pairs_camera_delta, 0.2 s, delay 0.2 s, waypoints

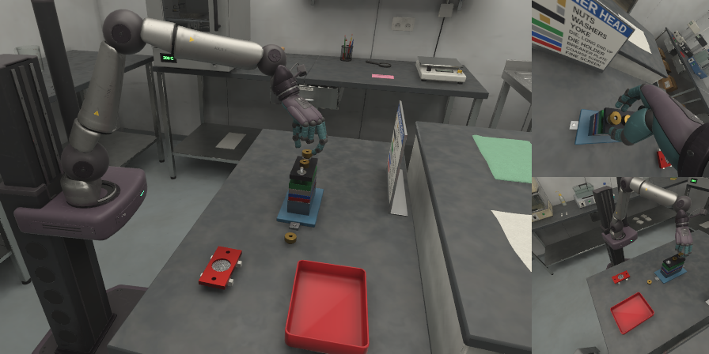R 109 -82 989, -2 87 49, 79 31 -53, 40, tips 15 19 125, 24 74 125, 6 74 125, -10 40 66, -22 39 60. Base. Camera 573, 1 -87 -49

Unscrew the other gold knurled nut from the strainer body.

position x=+0 y=+14 z=+8 rotation rx=+0.0 ry=-0.1 rz=+0.0 grip=-18 thumb thumb_x=+0 thumb_y=+11 thumb_z=+0 index index_x=+0 index_y=-9 index_z=+0 middle middle_x=+0 middle_y=-9 middle_z=+0 little little_x=+1 little_y=+0 little_z=+0 | base forward=+0 left=+0 turn_left=+0.0
